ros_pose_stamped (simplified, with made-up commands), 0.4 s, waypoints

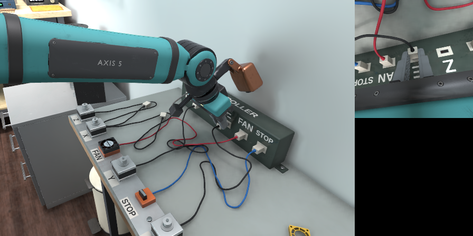R 721 -238 59, 50 -19 -85, 36 93 1, 17. Camera 172 -453 439, 70 46 -55, 57 -82 5
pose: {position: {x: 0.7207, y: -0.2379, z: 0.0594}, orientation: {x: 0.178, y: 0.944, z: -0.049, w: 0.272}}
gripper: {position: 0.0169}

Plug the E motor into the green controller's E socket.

pose: {position: {x: 0.7309, y: -0.2418, z: 0.0596}, orientation: {x: 0.178, y: 0.944, z: -0.051, w: 0.272}}
gripper: {position: 0.0000}
